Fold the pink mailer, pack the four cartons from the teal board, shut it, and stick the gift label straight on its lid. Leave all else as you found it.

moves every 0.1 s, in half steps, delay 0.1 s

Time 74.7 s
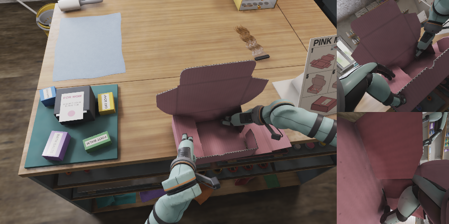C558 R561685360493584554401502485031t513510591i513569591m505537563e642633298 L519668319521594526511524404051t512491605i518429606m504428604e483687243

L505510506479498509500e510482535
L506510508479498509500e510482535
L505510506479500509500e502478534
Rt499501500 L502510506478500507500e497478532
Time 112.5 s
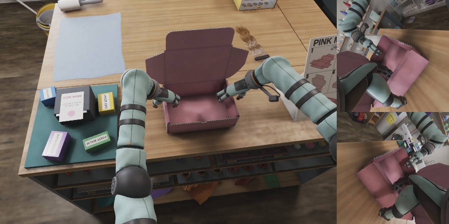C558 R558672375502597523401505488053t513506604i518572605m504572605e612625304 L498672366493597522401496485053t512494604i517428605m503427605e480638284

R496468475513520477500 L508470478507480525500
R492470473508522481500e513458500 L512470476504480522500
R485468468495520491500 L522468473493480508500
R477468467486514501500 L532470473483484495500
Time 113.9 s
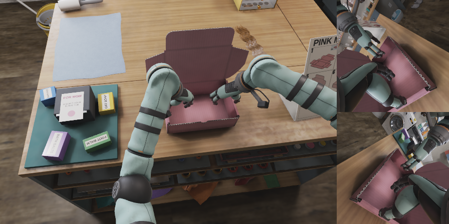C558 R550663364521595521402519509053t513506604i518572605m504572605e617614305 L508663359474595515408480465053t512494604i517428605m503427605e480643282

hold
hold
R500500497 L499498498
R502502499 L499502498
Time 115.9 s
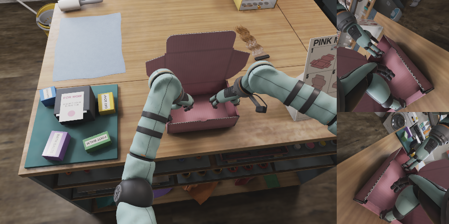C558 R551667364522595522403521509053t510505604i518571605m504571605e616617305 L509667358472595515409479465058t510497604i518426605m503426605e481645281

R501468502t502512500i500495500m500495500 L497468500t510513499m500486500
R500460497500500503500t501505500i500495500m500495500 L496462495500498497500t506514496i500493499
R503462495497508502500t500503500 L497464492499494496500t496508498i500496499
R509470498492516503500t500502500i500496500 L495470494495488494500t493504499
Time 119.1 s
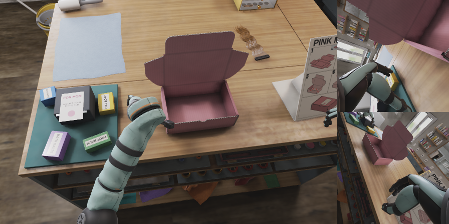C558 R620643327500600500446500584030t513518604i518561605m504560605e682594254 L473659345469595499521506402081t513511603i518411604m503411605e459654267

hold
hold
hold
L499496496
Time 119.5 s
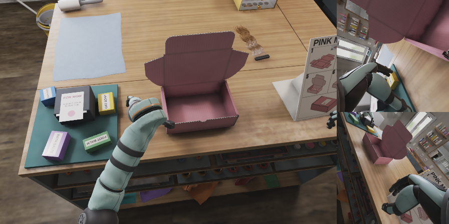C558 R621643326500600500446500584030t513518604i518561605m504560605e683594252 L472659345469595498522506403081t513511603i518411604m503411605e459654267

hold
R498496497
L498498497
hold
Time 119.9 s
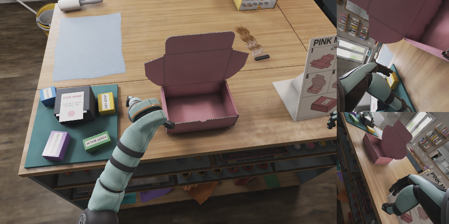C558 R621642326500600500446500584030t513518604i518561605m504560605e683594252 L472659345469595499522506403081t513511603i518411604m503411605e459655267

hold
hold
B503502500
B511509500
B523519501
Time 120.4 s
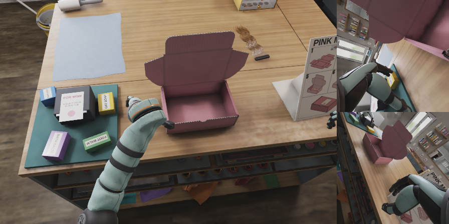C558 R620642326500600500446500584030t513518604i518561605m504560605e682594252 L472659345469595499522506403081t513511603i518411604m503411605e459655267

B534527502
B540532502
B543534502
B541532501
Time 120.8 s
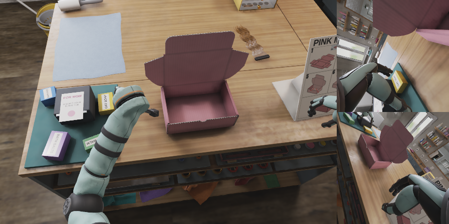C558 R607643339500600500446500584030t513518604i518561605m504560605e669594265 L459659357469595498522506403081t513511603i518411604m503411605e446654278

L508490491501500502500 B535528501
B525520501
L505490491 B513510501
hold
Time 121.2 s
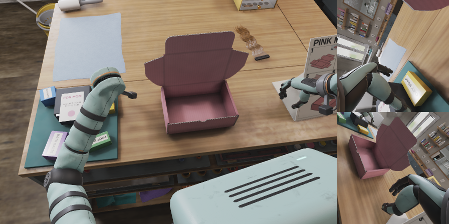C558 R592643353501600500446500584030t513518604i518561605m504560605e656594278 L444660370469595498523505403081t513511603i518411604m503411605e432655291

hold
hold
hold
hold
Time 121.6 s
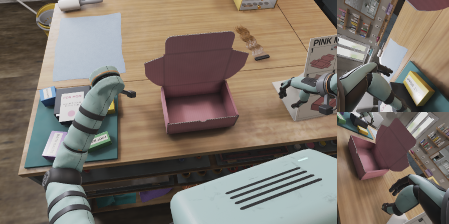C558 R592642352500600501446499584030t513518604i518561605m504560605e655594279 L444658370468595499523506403081t513511603i518411604m503411605e431655292

hold
hold
hold
hold
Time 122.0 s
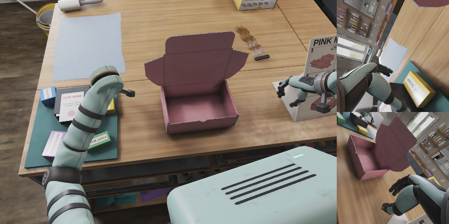C558 R592643353500600500446500584030t513518604i518561605m504560605e655594279 L443659371469595498523506403081t513511603i518411604m503411605e431655292

L499502498
L497528502
L497552505
L498556504500502500500
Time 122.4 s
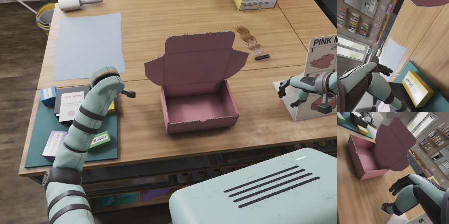C558 R592643353500600500446500584030t513518604i518561605m504560605e655594279 L443662371468595498523506403081t513511603i518411604m503411605e431655291

L498548501
L499540498
L500532497
L500526497
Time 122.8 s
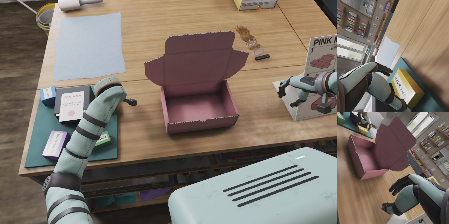C558 R592643353500600500446500584030t513518604i518561605m504560605e655594279 L443673372468595498522506403081t513511603i518411604m503411605e430659288

L499518498
L498508497
hold
Lt500499500
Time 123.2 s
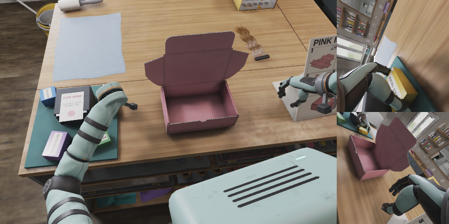C558 R592642353500600500446500584030t513518604i518561605m504560605e655594279 L443678372468595498522506403081t513511603i517410604m503411605e430661287

L499500498499500498500
Li501502501
hold
Lt500492502m500502500
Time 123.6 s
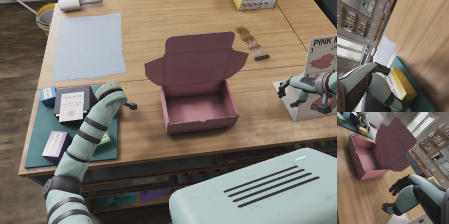C558 R592643353500600500446500584030t513518604i518561605m504560605e655594279 L443678372469595498522505403081t513510603i518410604m503411605e430661287

Lt500490502m500505500
Lt500492501i500501500
Lt500498501m500505500
Lt500498501i500502501m501500500
Lt500492502i500506502m500501500
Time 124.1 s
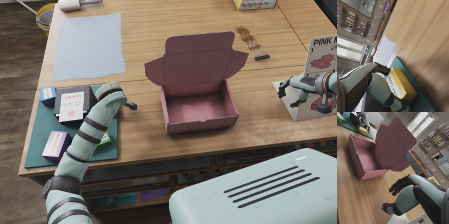C558 R592642353500600500446500584030t513518604i518561605m504560605e655594279 L443678372469595498522505403081t513506604i518409603m503415605e430661287

Lt501483502i500508502m500502500
Lt501480502i500510503m500504500
L499492498m500505501
L499460498m500506501
L500426497t500486501i500510503
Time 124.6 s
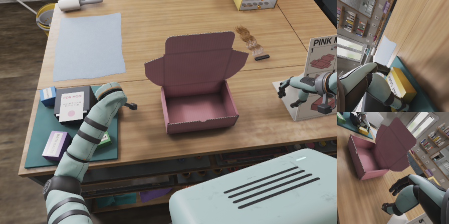C558 R592643353500600500446500584030t513518604i518561605m504560605e655594279 L443678372469595498522505403078t513503605i518410604m503414605e430660287

L505420493500508500500
L511434489500518500500e490474510
L519446482500522500500
L527454479500524500500
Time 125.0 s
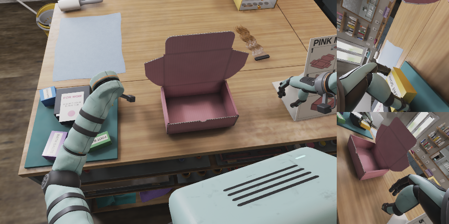C558 R592643353500600500446500584030t513518604i518561605m504560605e655594279 L445663371469595500516505401078t513504604i518411604m503415606e429656290

L531462478500526500500
L534470476500528500500
L539476475500528500500
L543482471500530500500
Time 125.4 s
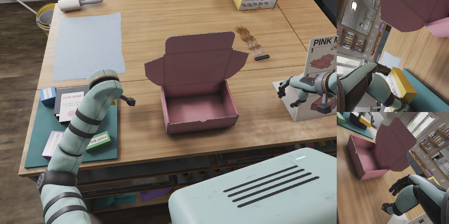C558 R592643353500600500446500584030t513518604i518561605m504560605e655594279 L452655367469595507496506400078t513504604i518411604m503415606e428654290

L551484468499532498500
L557486468499532498500
L562488472499532498500
L566490474499532498500
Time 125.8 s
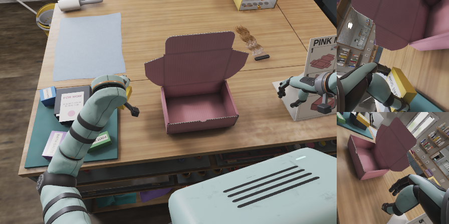C558 R592642353500600500446500584030t513518604i518561605m504560605e655594279 L463652361471595514472506404078t513504604i518411604m503415606e428655290

L565492479499532498500
L566494487499532498500
L565496495500532500500
L565498502502532499500e539510518
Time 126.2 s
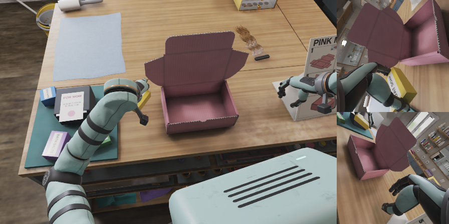C558 R592643353500600500446500584030t513518604i518561605m504560605e655594279 L478651358476595520450505414078t513504604i518411604m503415606e432655292

L568500503500532497500e543510520
L571502503499532498500e542506518
L572502505500532500500
L572504505502532499500t501485502
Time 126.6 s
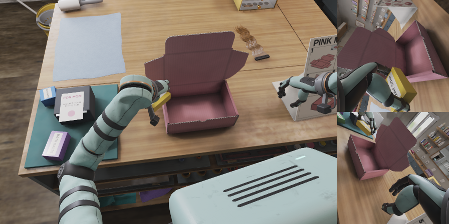C558 R592643353500600500446500584030t513518604i518561605m504560605e655594279 L493652360481595525431505428078t513504604i518411604m503415606e440656297

L572504505502532499500
L573504506502532499500
L573506512502532499500e554500517
L572510517500532500500e558498516
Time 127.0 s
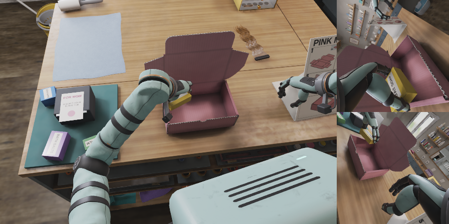C558 R592643353500600500446500584030t513518604i518561605m504560605e655594279 L510653362488595529415505447078t513504605i518411604m503415606e450655301

L571512526499532498500
L570516534500534497500
L571518539502534499500e548462523
L566518539502532499500e537444527
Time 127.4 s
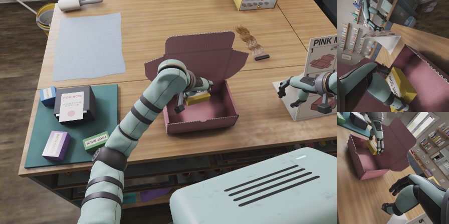C558 R592643353500600500446500584030t513518604i518561605m504560605e655594279 L526657369496595530405505470078t513504605i518411604m503415606e462652305

L538508526502518499500e521460517
hold
L496496498
L495496497502500499500
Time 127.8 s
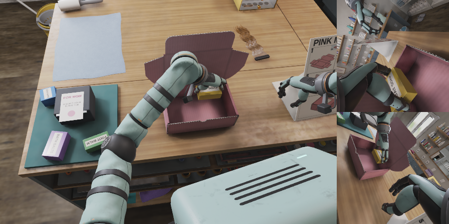C558 R592643353500600500446500584030t513518604i518561605m504560605e655594279 L536660375500595530401505485078t513504605i518411604m503415606e467644309

L498496497502500499500
hold
L500502500
L501528507e501498502
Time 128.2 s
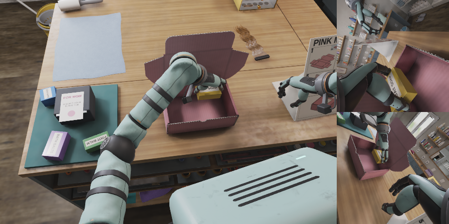C558 R592643353500600500446500584030t513518604i518561605m504560605e655594279 L535660375500595531401505485078t513504605i518411604m503415606e467645309

L504552515e503502498
L502556516
L501552514
L499544511
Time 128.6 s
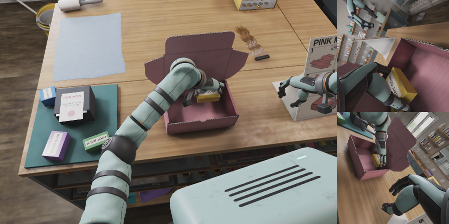C558 R592643353500600500446500584030t513518604i518561605m504560605e655594279 L536670378500595531401505485078t513504605i518411604m503415606e468646309

L496534508
L497526505
L498520504
hold
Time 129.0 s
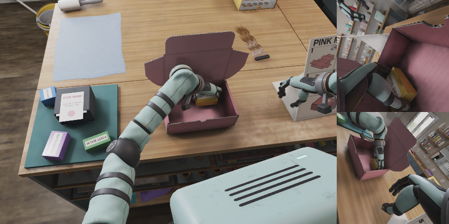C558 R592643353500600500446500584030t513518604i518561605m504560605e655594279 L536679381501595531401506485078t513504605i518411604m503415606e470649308

L498500497
hold
L499498498501500502500
L499500498t501489501i501506502m500504500
Lt500496501i500502501m500501500
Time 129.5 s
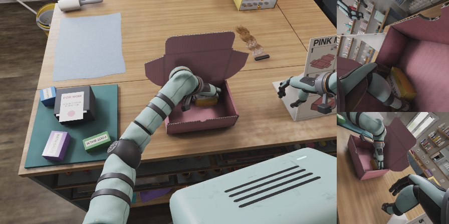C558 R592643353500600500446500584030t513518604i518561605m504560605e655594279 L536680381501595531401506485079t513504605i517411604m503415606e471649307

Lt500501500i500499500m500499500
Lt500501500m500498500
Lt500501500i500499500m500498500
L496498498t500501500m500498500
Lt500502500
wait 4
Lt501498500
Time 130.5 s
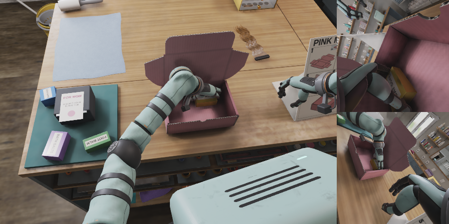C558 R592643353500600500446500584030t513518604i518561605m504560605e655594279 L536680381500595531401505485081t513509604i517408603m503412606e471649307

L499490496i500502501
L498456491
L496420485500498500500
L491416479500492500500t500501500
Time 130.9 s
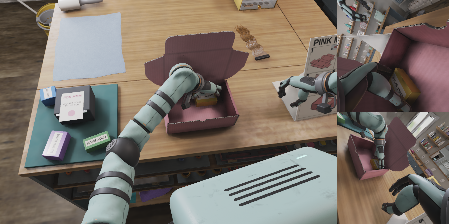C558 R592643353500600500446500584030t513518604i518561605m504560605e655594279 L536674380500595532401505484081t513508603i517409604m503412606e470648308

L487430474500486500500m500499500
L482446471500482500500t499503500
L475458468499480498500i501501501
L469468471498476497500
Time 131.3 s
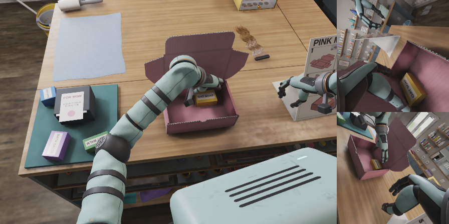C558 R592643353500600500446500584030t513518604i518561605m504560605e655594279 L533660375496595532404505473081t513509604i517410604m503411606e464644309

L465476472496474495500
L458480472495470497500
L451482473495470497500
L442484472495470497500
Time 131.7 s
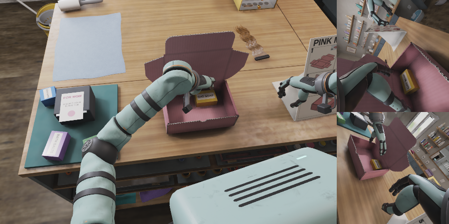C558 R592643353500600500446500584030t513518604i518561605m504560605e655594279 L525655369493596528412507453081t513511603i518411604m503411606e455645307

L437486471493468495500
L432486472495468494500
L429488471495468494500
L427488471493466495500
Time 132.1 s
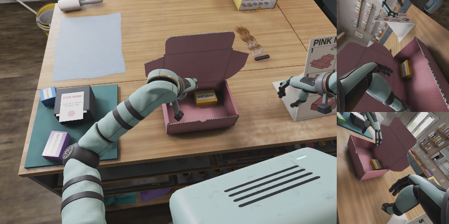C558 R592643353500600500446500584030t513518604i518561605m504560605e655594279 L511653362491597524426509434081t513511603i518411604m503411606e444646304

L425490472493466495500
L425490472493468495500e449498474
L425492470493468495500
L427494471496468495500
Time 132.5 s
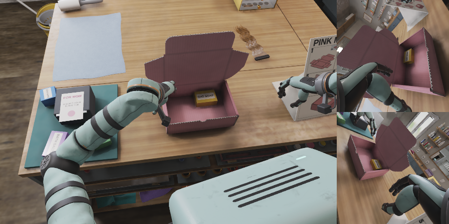C558 R592643353500600500446500584030t513518604i518561605m504560605e655594279 L496651356491598517445509417081t513511603i518411604m503411606e432645298

L429496471496466495500
L432498472496466495500
L432498472499466496500
L432500472501464494500e459496461
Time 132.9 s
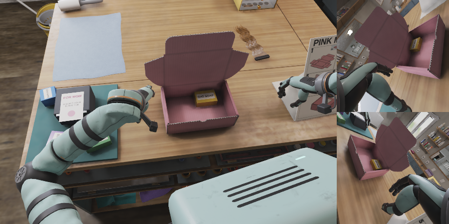C558 R592643353500600500446500584030t513518604i518561605m504560605e655594279 L481651349491599514468510406081t513511603i518411604m503411606e420643290

L432500472501464494500e464498460
L433502473501464494500e462490458
L433504473501464494500e461486457
L434504471501464494500e464486454
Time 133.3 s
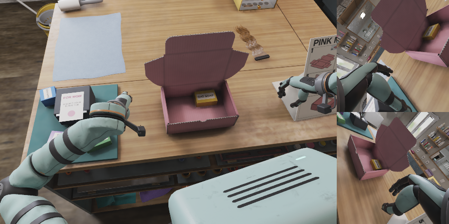C558 R592642353500600500446500584030t513518604i518561605m504560605e655594279 L466652343492599513496512401081t513511603i518411604m503411606e411642280

L434506471499464496500e466486453
L432506472501464494500
L432510472501464494500
L432510472501464494500
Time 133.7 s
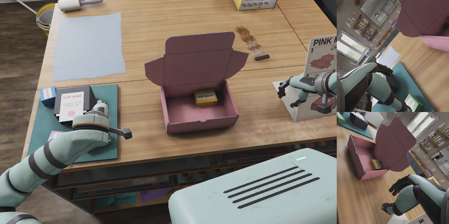C558 R592643353500600500446500584030t513518604i518561605m504560605e655594279 L452654336494599512523513404081t513511603i518411604m503411606e403638268

L436508474501468494500
L461504482500480497500
L487500493
hold
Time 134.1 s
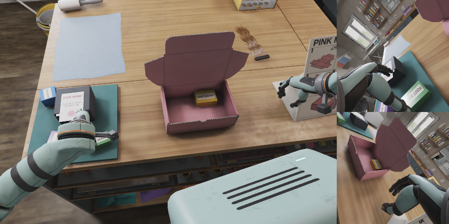C558 R592642353500600500446500584030t513518604i518561605m504560605e655594279 L441656332495599511542512410081t513511603i518411604m503411606e398634258

hold
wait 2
L499498498
L500498500
hold
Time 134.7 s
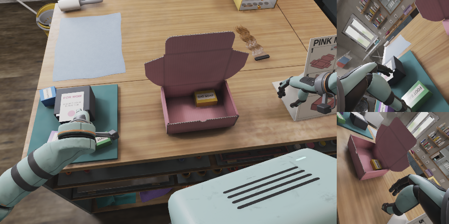C558 R592642353500600500446500584030t513518604i518561605m504560605e655594279 L441656332495599511542512410081t513511603i518411604m503411606e398634258

hold
hold
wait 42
L500530497t500492501i500507501m500503499
L499562496t500490501i500508501m500508499e510552487
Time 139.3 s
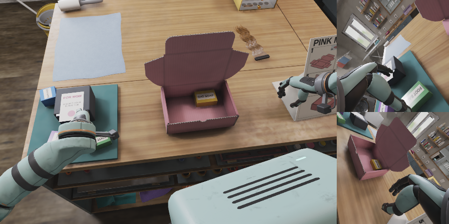C558 R592642353500600500446500584030t513518604i518561605m504560605e655594279 L441656332495599511541512410081t513511603i518411604m503411606e399634258

L499570496t500491501i500508501m500511500
L499564496t500494500i500506500m500505500
L500560497500498500500t500496500i500505500m500505500
L502552496t500495500i500503500m500501500
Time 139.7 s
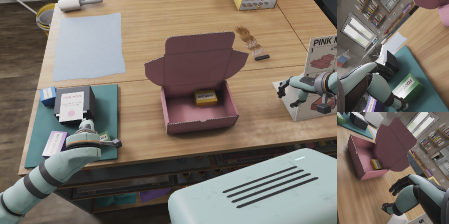C558 R592642353500600500446500584030t513518604i518561605m504560605e655594279 L441670332495599511542512410068t513501604i518420605m503420605e400644255

L500528497t500499500m500502500
L500508497m500502500
hold
hold
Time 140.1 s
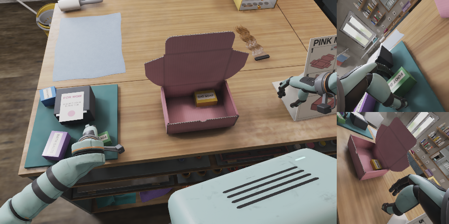C558 R592642353500600500446500584030t513518604i518561605m504560605e655594279 L441678332495599511542512410063t513498604i518423605m503422605e402649253

Lt500496500i500503500m500503500
Lt500494500i500505500m500505500
Lm500505500
Lt500494500i500505500m500505500
Lt500495500i500505500m500505500
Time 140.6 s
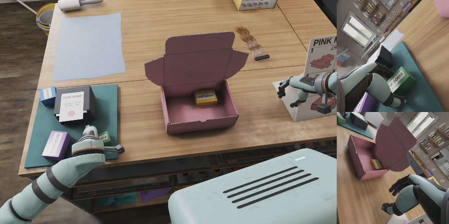C558 R592642353500600500446500584030t513518604i518561605m504560605e655594279 L441678332495599511542512410053t513493604i518428605m503428605e402649253

Lt500495500i500505500m500505500
Lt500495500i500505500m500505500
Li500505500m500505500
Lt500496500i500505500m500505500
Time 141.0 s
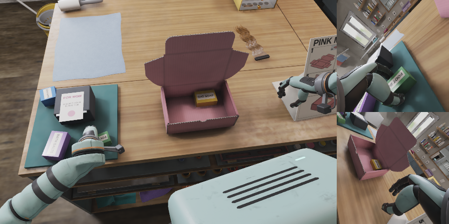C558 R592642353500600500446500584030t513518604i518561605m504560605e655594279 L441678332495599511542512410042t513488604i518433605m503433605e402649253

Lt500496500i500505500m500505500
Lt500501500i500501500m500501500
Lt500495500i500503500m500501500
Lt500490499i500506499m500502499
Lt501486498i499508499m500504499
L499490498
L500458500t501486497i499510498m500506499
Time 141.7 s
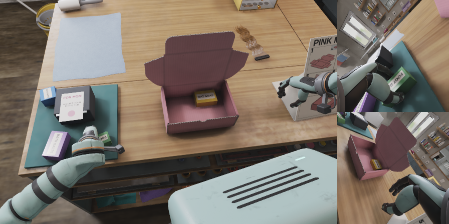C558 R592642353500600500446500584030t513518604i518561605m504560605e655594279 L441678332495599511542512410036t513485605i518437605m503436605e402649253

L502424499
L507412499500502500500
L512418503i500510498
L520430510500502500500
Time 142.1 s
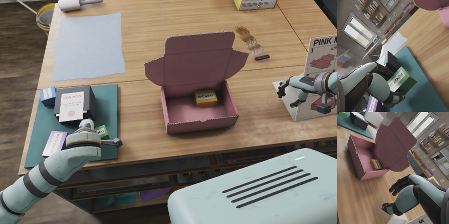C558 R592642353500600500446500584030t513518604i518561605m504560605e655594279 L442665332495599511542512410036t513485604i517437605m503437605e400642257

L530442515500504500500
L544458524500508500500
L557472534500510500500
L573482542500512500500
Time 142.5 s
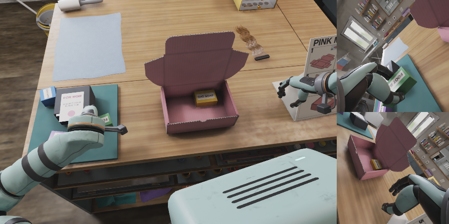C558 R592642353500600500446500584030t513518604i518561605m504560605e655594279 L448653336495599511539512409036t513485604i517437605m503437605e402635267

L586488545502512499500e560516583
L593492541502512499500e567518579
L597496536502512499500e571512574
L600500531502510499500e577510569
